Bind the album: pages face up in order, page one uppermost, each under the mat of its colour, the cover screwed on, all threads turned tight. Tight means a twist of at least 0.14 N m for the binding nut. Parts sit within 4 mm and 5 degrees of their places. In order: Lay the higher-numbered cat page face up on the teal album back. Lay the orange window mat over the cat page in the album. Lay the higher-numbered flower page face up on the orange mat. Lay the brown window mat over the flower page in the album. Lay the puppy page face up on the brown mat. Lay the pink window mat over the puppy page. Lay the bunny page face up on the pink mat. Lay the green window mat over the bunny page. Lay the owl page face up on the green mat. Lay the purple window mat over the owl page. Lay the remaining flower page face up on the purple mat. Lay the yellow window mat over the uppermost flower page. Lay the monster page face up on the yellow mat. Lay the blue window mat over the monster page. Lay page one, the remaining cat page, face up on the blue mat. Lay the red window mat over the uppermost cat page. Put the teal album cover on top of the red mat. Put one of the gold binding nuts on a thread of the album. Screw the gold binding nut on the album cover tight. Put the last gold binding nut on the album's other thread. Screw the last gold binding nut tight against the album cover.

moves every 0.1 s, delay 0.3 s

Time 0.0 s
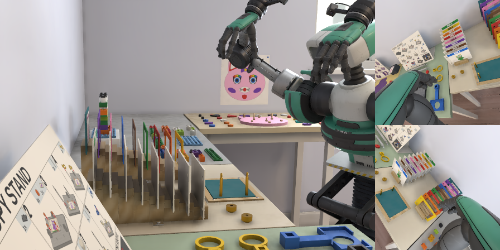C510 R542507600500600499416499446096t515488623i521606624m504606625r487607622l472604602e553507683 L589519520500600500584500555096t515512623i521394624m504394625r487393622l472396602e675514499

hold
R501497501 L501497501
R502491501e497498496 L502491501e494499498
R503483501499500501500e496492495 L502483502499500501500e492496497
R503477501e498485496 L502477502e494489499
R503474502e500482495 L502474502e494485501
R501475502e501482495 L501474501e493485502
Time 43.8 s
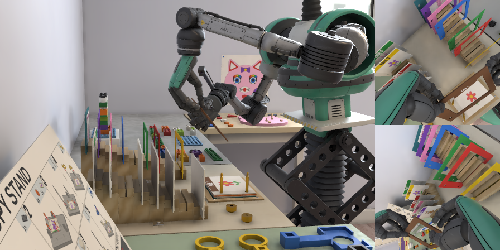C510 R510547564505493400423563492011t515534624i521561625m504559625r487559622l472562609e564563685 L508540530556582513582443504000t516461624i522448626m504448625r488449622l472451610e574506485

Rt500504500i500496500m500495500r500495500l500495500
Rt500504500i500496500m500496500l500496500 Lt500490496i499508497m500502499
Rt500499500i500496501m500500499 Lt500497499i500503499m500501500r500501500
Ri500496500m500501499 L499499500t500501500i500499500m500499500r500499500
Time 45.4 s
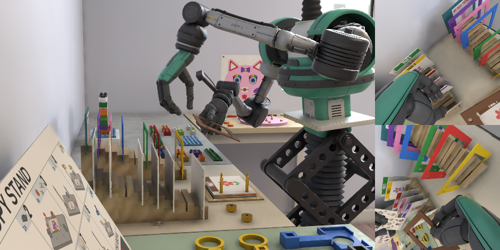C510 R516556563501502400446584501000t516541624i521555625m504551625r488548622l472549609e565565681 L498541513529595508595470510015t515468624i521438625m504439625r488438622l472436610e584505481

R510515501505501485500 L492514470496498516500
R510516501505501485500 L492514470496498516500
R508519501505500486500 L491514472496498516500
R507522501504500489500e500500499 L490515474496498515500
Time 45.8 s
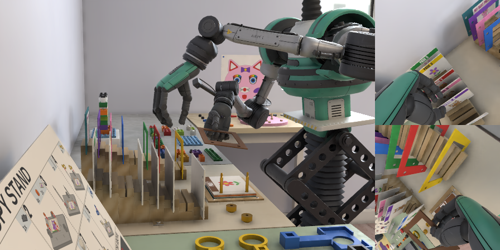C510 R521563564501509400467594508000t516541624i521555625m504551625r488548622l472549609e566566679 L494547500506600502599494515015t515468624i521438625m504439625r488438622l472436610e596505478

R504520501503500493500 L489515480497498511500
R501515501 L489513487499498507500
R500508501500500499500 L493508494
L498503498500500501500
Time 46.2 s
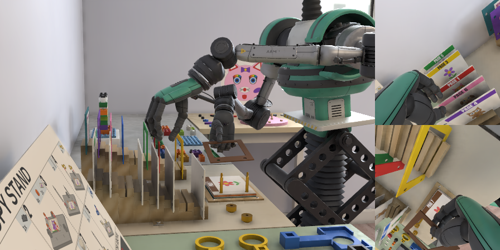C510 R524572564502514401483598514000t516541624i521555625m504551625r488548622l472549609e566566678 L489553488486599496597515517015t515468624i521438625m504439625r488438622l472436610e603505477

hold
R501500500t499513495i499492497m501495497r500498499
L500500500
R500502500500498503500 L499504500
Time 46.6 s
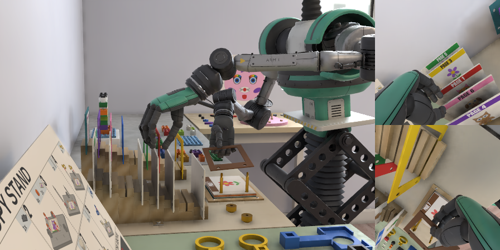C510 R524574564502514401484598514000t516541624i521555625m504551625r488548622l472549609e567566679 L487555487483598496597518517015t515468624i521438625m504439625r488438622l472436610e602505477

R500504500500496505500 L498508500
R500505500499496506500 L498511500
R501504500499496506500 L500512500t500497500i500503500m500503500r500503500l500504500
R501503501 L501511501t500495500i500505500m500505500r500505500l500506500
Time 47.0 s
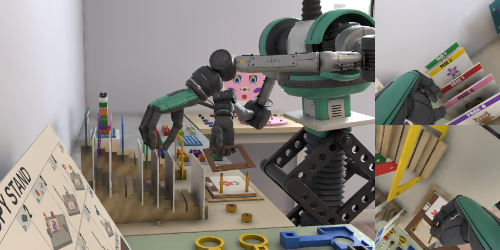C510 R524575564505514401480597513000t516541624i520555625m504551625r487547622l472549609e567566679 L487557487483598496597518517015t515468624i521438625m504439625r488438622l472436610e602506477

R500503501500499501500 L501509501i500505500r500505500l501506500
R500504500 L501506501t500496500i500505500m500505500r500505500l501506500
R500506500 Lt500496500i500505500m500505500r500505500l500506500
R500508500 L500500500t500496500i500506500m500505500r500505500
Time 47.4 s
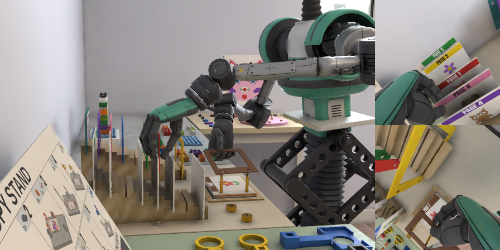C510 R524577564508514401474596512000t516541624i520555625m504551625r487547622l472549609e567566681 L487562487483598496597518517007t515464624i521443625m504443625r488442622l472441610e601507477

R500511500 Lm500501500r500504500
R500513500 Lt501495498i500503498m500501499r500502499l500503500
R500514500 L500500500499500500500t501489496i500505497m501502498r500503499
R500512500 Lt502485494i499506497m501504498
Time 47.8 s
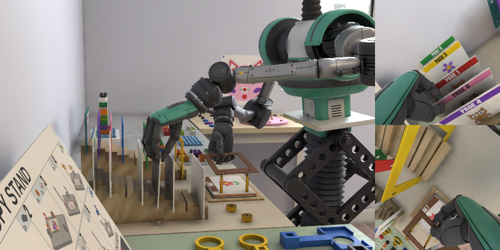C510 R524580564508514401474596512000t516541624i520555625m504551625r487547622l472549609e568566681 L487562487483598496597518517000t515462625i521447626m504447626r487447622l472447610e601507477

R501509500 Lt501486495
R501505501 Li499507497r501504498l501501500
Li500508497m500504498
R500500500
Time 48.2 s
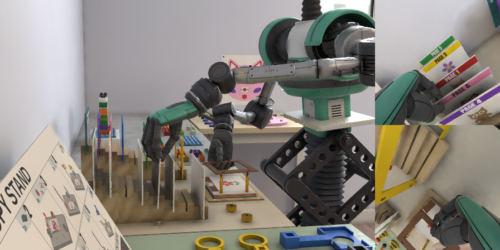C510 R524585564508514401474596511000t516541624i520555625m504551625r487547622l472549609e569566681 L487563487483598495597518517000t515460624i521447625m504446625r487447622l472450610e601507477

Lr501503499
R500499500
R500495500
R500490500
R500484500
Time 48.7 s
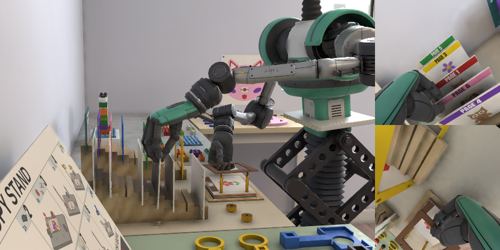C510 R524586564508514401474596512000t516541624i520555625m504551625r487547622l472549609e570566681 L487562487483598495597518517000t515461624i522447625m504447625r488447622l473450610e601507477

R500480500e492498500
R500479500
R500480500
R500484500
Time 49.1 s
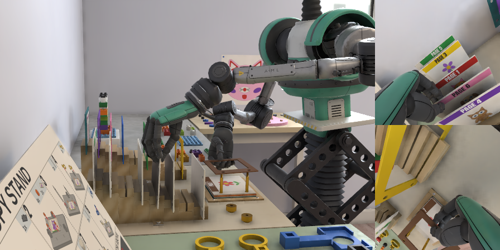C510 R524581564508514401474596512000t516541624i520555625m504551625r487547622l472549609e568566681 L487562487483598495597518517000t515461624i522447625m504447625r488447622l473450610e601507477

R500488500
hold
R500498500
Rt498512496m500494498
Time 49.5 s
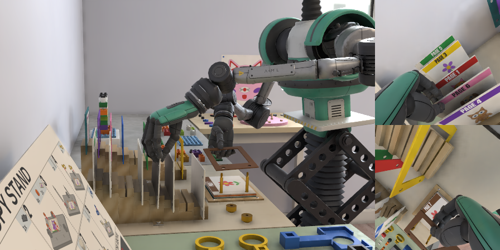C510 R524573564508514401474596512000t516541624i520555625m504551625r487547622l472549609e566566680 L487562487483598495597518517000t515461624i522447625m504447625r488447622l473450610e601507477

hold
hold
R500506500500501503500t499513495i500493498m501495497
R500512500500502505500
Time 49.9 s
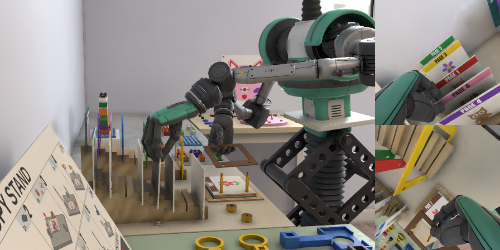C510 R524573564508514401474596512000t515541624i520555625m504551625r487547621l472549609e566566680 L487562487483598495597518517000t515461624i522447625m504447625r488447622l473450610e601507477

R500512501
R501511501
R500511500
R500512500
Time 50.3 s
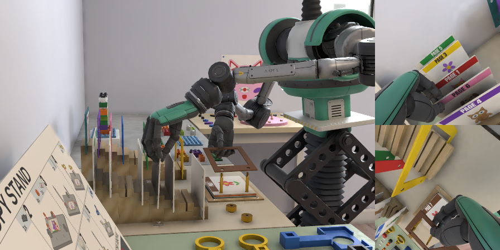C510 R524576564506514401471595512000t515541624i520555626m504551625r487547621l472549609e568566681 L487562487483598495597518517000t515461624i522447625m504447625r488447622l473450610e601507477

R500513500
R501514500 Lt502487495i499507497m500503499r500504498
R501511500
R500509500
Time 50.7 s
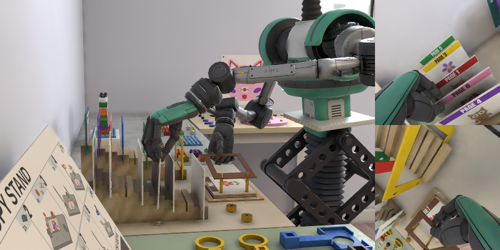C510 R524581564506514401470595512000t516541624i521555626m504551625r487547621l472549609e569566682 L487562487483598495597518517000t515461624i522447625m504447625r488447622l473450610e601507477

hold
R500501500
hold
hold
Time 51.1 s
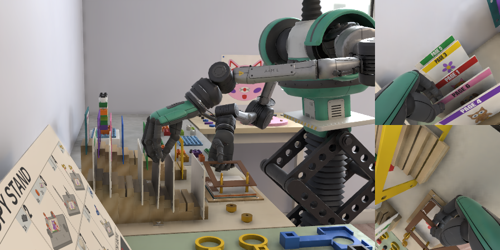C510 R524586564506515401470595512000t516541624i521555626m504551625r487547621l472549609e571566682 L487562487483598495597518517000t515461624i521448625m504447625r487447622l473450610e601507477

R500502500503500501500t499515495i500492497m500494497 L500495499501502498500t502484494m500504498r501504498
R500504499507501501500t499512496i500494498m500495498 L500488499503505495500i499508497
R500503500508502497500t500504499i500498499m500498499e492500492 L499476499504508492500
R500502501509504493500t500499500i500501500m500501500r500501500 L499467500504510490500t502484494
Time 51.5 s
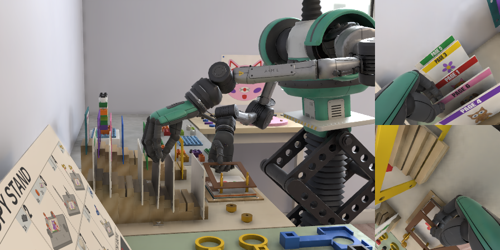C510 R524586564506516401470594514000t516541624i521555626m504551625r487547621l472549609e570567681 L487562487484599496597516516000t515461624i521447625m504447625r487447622l473450610e601507477

R500502502510505491500t500499500i500501500r500502500l500502500 L500456501503508493500
R500502502511505491500t499498500i500502500m500502500r500503500l500503500 L501448501i499510496r500501500
R500501502511505491500t500498500i500503500m500503500r500503500l500504500 L501445501e494488500
R500501502510505491500t500496499i500504500m501506500r500506500l499505500 L502447503500500499500
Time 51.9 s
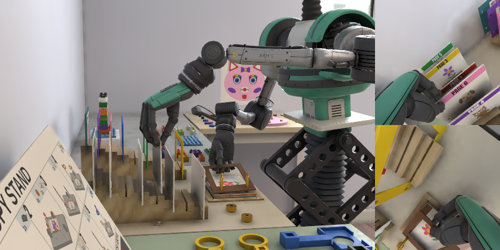C510 R524588565502529404479594528001t516539625i521556626m504552625r487548622l472550609e567567677 L487549487495600502600505505000t516460624i521446626m504448625r488450621l473450610e597506478

R499503504506503494500i500502500m500506500r500508500l500507500 L507458514501500493500
R498504507t499498500r500508500l500506500 L512473526502500487500
R498503512l500506500 L515493536503499484500
R498499514t500497500i500502500m500503500r500505500l500506500 L517509540504499482500
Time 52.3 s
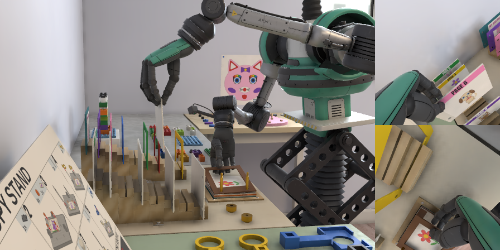C510 R524589566500541409492591541008t516535624i521560626m504558625r487555621l472556609e564567671 L488527489499600503600500504000t516460624i521446626m504448625r488450621l473450610e593501478

R495489513498499504500t500498500r500503500 L518518540504500481500
R493479512495498508500t500498500 L517520539504500482500
R492475508492497511500 L517521540504500482500
R491474503490497513500e501495517 L518520540503500481500t500485494
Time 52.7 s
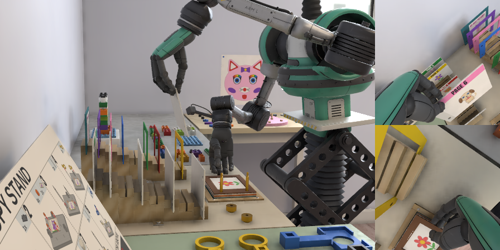C510 R522588571500540408490591540013t515533624i521561626m504561625r487562621l472563609e565567676 L496528505524597509597475504000t516460624i521446626m504448625r488450621l473450610e585502480

R491474499489496515500e500496515 L517518537503500483500e482503508
R491475498489496515500e502496513 L515516532503500485500
R492476497490497515500e503497511 L512512524502500488500
R492476497490497515500 L508508516502500492500
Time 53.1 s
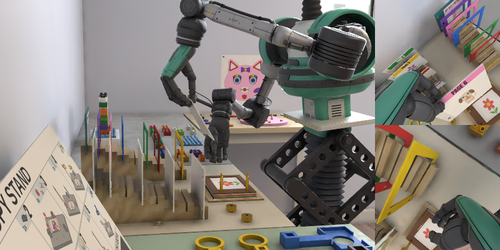C510 R518577573498528404471592527015t515532624i521562626m504562625r487562622l472564609e566565683 L505537522548586513587451503000t515460624i521446626m504448625r488450621l473450610e577504483

R492476497489496515500 L504504508
R492475497489496515500
R492476497489497515500
R491476498489497514500
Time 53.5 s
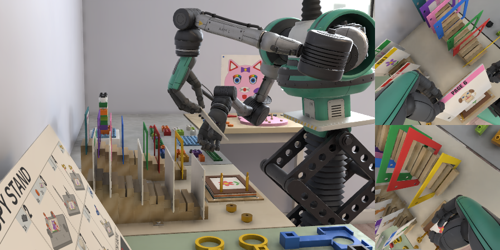C510 R515566571499512401450586511015t515532624i521562626m504562625r487562622l472564609e567563687 L509540530559579516580440501000t515460624i521446626m504448625r488450621l473450610e573505485

R491477498490497514500
R492479497491497513500
R493483498492498510500
R495488499494498507500
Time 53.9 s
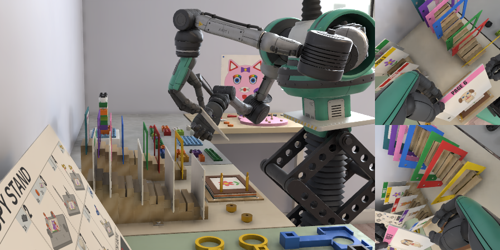C510 R511555570503498400432573496015t515532624i521562626m504562625r487562622l472564609e567562690 L509540530559579516580440501000t515460624i521446626m504448625r488450621l473450610e574505485

R498493499497499504500
hold
R500500500
hold
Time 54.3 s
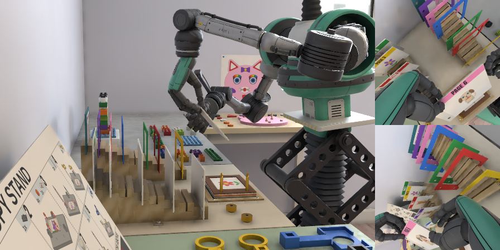C510 R509549570507490401424564488015t515532624i521562626m504562625r487562622l472564609e565561691 L509540530559579516580440501000t515460624i521446626m504448625r488450621l473450610e574505485

R500500500
R500499495501499499500e494499497
R500497489501498499500e490500492
R501497486e492503487
R501498485t500503500i500496500m500497500r500497500l500498500
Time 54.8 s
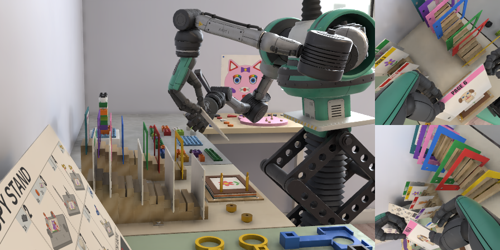C510 R509549569507490401424564488015t515532624i521562626m504562625r487562622l472564609e565561690 L509540530559579516580440501000t515460624i521446626m504448625r488450621l473450610e574505485

R501498487t500506500i500494500m500495500r500495500l500495500
R501498491i500494500m500495500r500495500 Lt500485494i500511495r500499500
R501499496t500505500i500493500m500495500r500495500l500495500
Rt500505500i500494500m500495500r500495500l500495500
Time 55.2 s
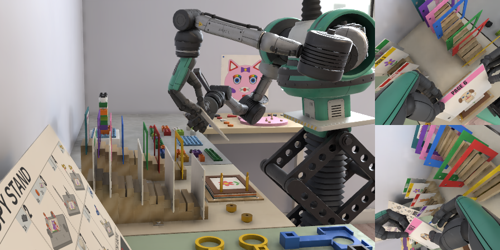C510 R509548563509491401425565487009t515535625i521559626m504559625r487559622l472562609e562563684 L509541530559579516580440501000t515460624i521446626m504448625r488450621l473450610e574505485

Rt500505500i500495499m500495500r500495500l501495500
Rt500504498m500500499r500493500l501493500 Lt499488496i499508497m500502499r500501500
Rt501511496i499494498m500499499r500498499 L500499500t500496499i499503499m500501500r500501500
Rt502517493i499491496m500498498r501497499l500496500 L499498500t500501500i500499500m500499500r500499500
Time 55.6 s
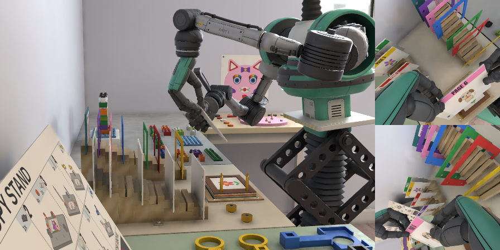C510 R509548562509491401425565487000t515538625i521553626m504554626r487554622l472555609e562563683 L509540530559579516580440501000t516460624i522447625m504448625r488449621l473450610e574505485

Rt502519492i499489495m500497498r501497499 L498496500t500501500i500499500r500498500l500498500
R500500500500500499500t502518493i499488495m500496498r501498499 L495493499t500502500i500499500m500498500r500497500l500497500
R502502500501500498500r500498499 L490488498t500502500i500498500m500497500r500497500l500496500
R504504501502500496500t501517494i499487495l501499500 L484486500499500502500t500506499i500494499m500493500r500492500l500494500
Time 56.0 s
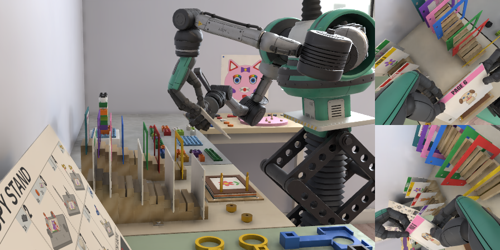C510 R509548561509491401425565487000t516540624i521553626m504553624r487551622l472550609e562563683 L508540530559579516580440501001t516462624i522444626m504447625r488448621l473450610e573505485

R507508502503501491500 L474490509497499508500t499505500r500492500l500491500
R510511502505502487500 L465497517496498514500m500495500l500494500
R511513502506501485500 L461502522495497517500i499499500l500494500
R511514502506501484500 L462506523495497518500l500495500
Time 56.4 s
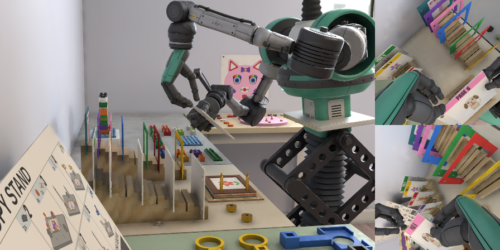C510 R511550562507493401430571490000t515540624i520553626m504553624r487551622l473549609e563564683 L501535531555582515583444503012t516467624i522440625m504441625r488441621l473443610e568504488

R512514502506501484500 L463508524495497518500
R512513501506501485500e500501497 L463508524495497518500
R511514502506501485500e498500496 L463508524495498518500
R511514502506502485500e499501495 L463508524495498518500
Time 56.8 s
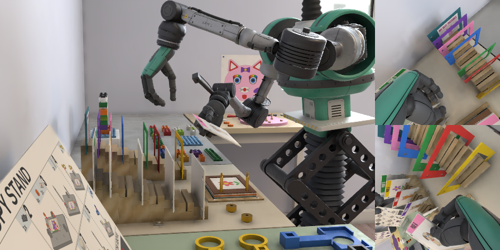C510 R515557563504500400448586498000t515540624i520553626m504553624r487551622l473549609e565565681 L484538540532594510594467509015t515468624i521438625m504438625r488438621l473436610e560505494

R511515502506502485500 L462509524495497519500
R511515501506501485500 L462509524496497519500e485504517
R510518501505501486500 L463509523496497518500
R508521501504501489500 L465509521496498516500
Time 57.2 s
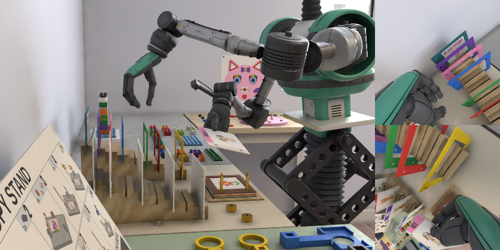C510 R520563563502508400469595507000t515540624i520553626m504553624r487551622l473549609e565566679 L466541550507600503599493514015t515468624i521439625m504438625r488438621l473435610e553507500

R505520501503500493500 L472511515497499512500
R502515501t500517493m501498499 L479511508498499508500
R501508500 L489507503
hold
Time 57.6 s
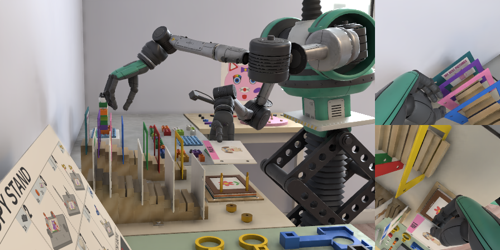C510 R524572564503513401485598513000t515540624i520553626m504553624r487551622l473549609e567566678 L451545558486599497598515517015t515468624i521439625m504438625r488438621l473435610e547509509

L500500499
hold
R500500500500501500500 L500501500
R500504501498502499500 L499505499
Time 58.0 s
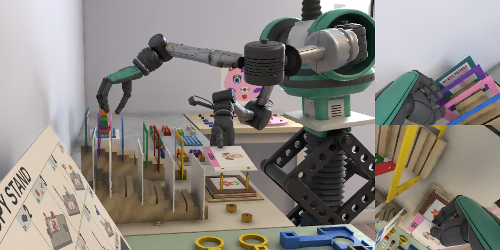C510 R524574564503514401485598513000t515540624i520553626m505553624r487551622l473549609e567567678 L448547559482598496597518517015t515468624i521439625m504438625r488438621l473435610e546510510

R501508501496502498500 L498509499
R501509501 L498511499
R500509500 L500512500t500497500i500501500m500502500r500502501l500504500
R500510500 L501512500t500495500i500503500m500504500r500504501l500506500
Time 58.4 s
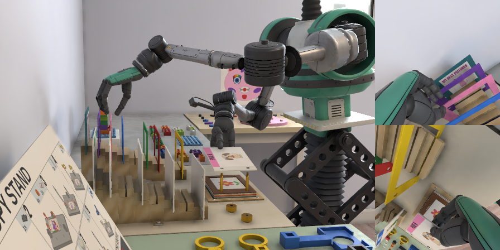C510 R524576564501511401487599511000t515540624i520553626m505553624r487551622l473549609e569567679 L447549558482598496597518517015t515468624i521439625m504438625r488438621l473435610e546511511

R500512500 L501510500t500495500r500504500l500506500
R500513500 L501506500t500496500i500504500m500504500r500506500l500506500
R500513500 Lt500496500i500504500m500504500r500506500l500506500
R501511500501500500500 Lt500496500m500504500r500505500
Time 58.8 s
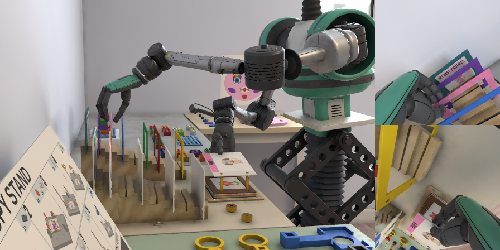C510 R524580564501510401487599510000t515540624i520553626m505553624r487551622l473549609e571567679 L448554558482598496597518517008t515464624i521441625m504442625r488442622l473441610e547513511

R501507500 Lt500495500i500504500m500505500r500504499
R500503500501500500500 Lt500500499i500504500m500505500r500501499
Lt500501499i500504500m501500500
Lt501493498i500500499m501501499r500501499l500503500
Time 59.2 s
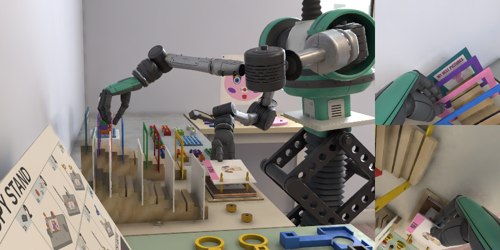C510 R524585564501511401487599511000t515540624i520553626m505553624r487551622l473549609e572567679 L448555558482598496597518517001t515461625i521445625m504446625r487446622l473447610e547514511

Lt501485496i500502499m500502499
R500500500501500501500 L500499500t502480494i500505498m500505498r500501499
R501501499505500501500t500515494m500498500 L500492500501502498500i499507497m500506497r501503499
R501501498510500502500t500512496i500491497m500499500 L500482500501505495500t502484494i499508497
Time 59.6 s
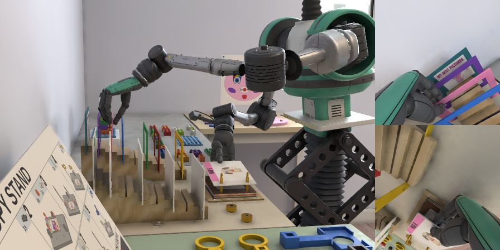C510 R524585564501512401487599511000t515540624i520553626m505553624r487551622l473549609e572567679 L448555558482598496597518517000t515461625i521446625m504446626r487446622l472449610e547514511

R500502499512501500500t500504499i500497499r500499500 L500466500502506494500e496480500
R499502501513501497500t500499500i500501500m500500499r500501500l500501500 L500453500502506494500t501485494e495475501
R500503502514501495500i499501500m500502500r500502500 L500446500e495475503
R499503503514501495500t500499500i500502500m500503500r500503500l500503500 L501445500e496477504
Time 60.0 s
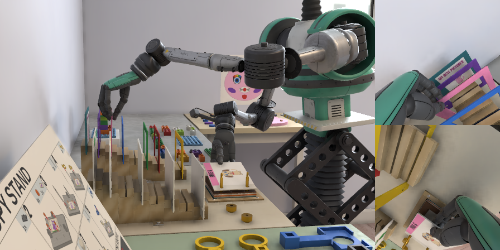C510 R524586564500523403486596523000t515539625i521554626m505553625r487551622l473549609e569568676 L448548558488599499599512512000t515459624i521445625m504447625r488448621l473450610e546510511

R498504505510501497500t500498500i500502500m500503500r500503500l500503500 L503444500500501499500t501486495e496475505
R499506508t500496500i500507500m500504500r500506500l500505500 L508449497500500497500e499477503
R499505511i500504499r500507500l500509500 L521467490501500493500e505484493
R498501513499500501500t500499499i500501499m500501500r500504500l499507500 L535487483502500488500
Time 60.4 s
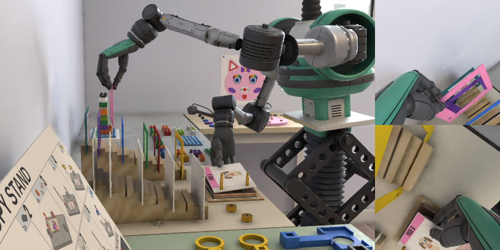C510 R523589565501541409493591540004t515537625i521556626m505556625r487554622l473552609e564567670 L448524558491600500599509508000t515459624i521445626m504447625r488448621l473450610e544499512

R496491514497499504500t500497500i500502500m500503501r500504500l500508500e501496519 L542507478503500486500
R494480515495498508500i500502500l500505500 L543517477503500485500t500486495r499500500
R492475513492497511500 L543523478503500484500
R492476510490496513500 L543524479502500484500
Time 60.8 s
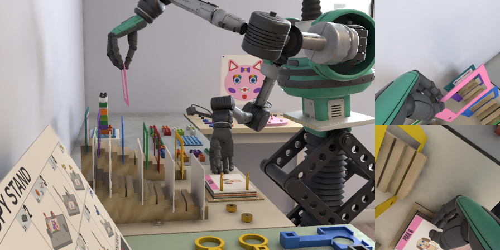C510 R522589571500540408490591539010t515534624i520560626m505559625r487560622l473561609e565567676 L461517552505600503599494508000t515459624i521445626m504447625r488448621l473450610e548495506

R493476508489496515500 L544524479502500484500
R493476506489497515500 L544525478503500484500
R493476503490497515500 L543525478503500485500
R492476501490497515500 L543525478503500485500e526507481
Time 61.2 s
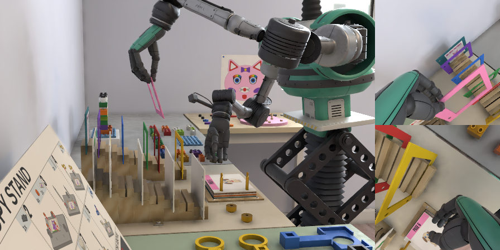C510 R519578575499527404471592526014t515532625i520562626m505561626r487562622l473564609e567564685 L481526543527596507596472508000t515459625i521445626m504447625r487448621l473450610e557500496

R491476499489496515500 L540523479503500485500e525505483
R491476498489496515500e499495511 L535521482502500487500e522505487
R490476495489497515500e497496507 L527516487501500490500
R489475493490497515500e496497502 L518510491501500493500
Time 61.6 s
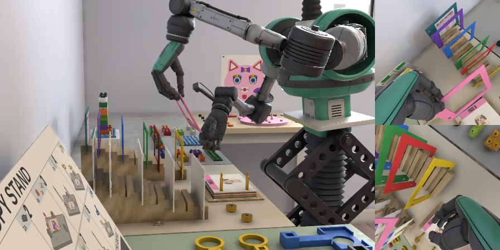C510 R516567576499512401450586511015t515532625i520562626m505561626r487562622l473564609e569562691 L499535534547588511588452506000t515459625i521445626m504447625r487448621l473450610e568503488

R489476492490497514500 L510506495
R490477491491497513500
R492482492493497510500 L500500501500500499500
R494487494494498507500
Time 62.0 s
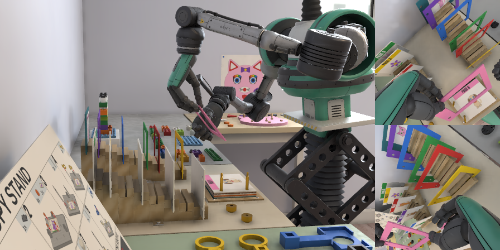C510 R511556573504498400432573496015t515532625i520562626m505561626r487562622l473564609e567561693 L508540530556582513582444506000t515459625i521445626m504447625r487448621l473450610e574505485

R497493497497499504500 L500500500
hold
hold
hold
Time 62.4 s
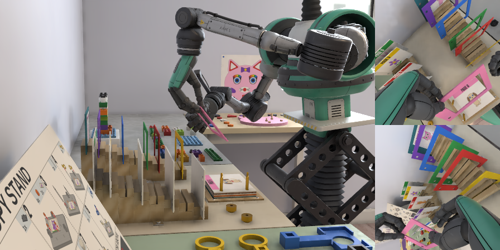C510 R509550570508490401424564488015t515532625i520562626m505561626r487562622l473564609e565560692 L508540530556582513582443506000t515459625i521445626m504447625r487448621l473450610e573505485

R499502495497500500500
R498504489495499500500
R499504485
R500500484t500504500i501496500m499497500r500497500l500497500
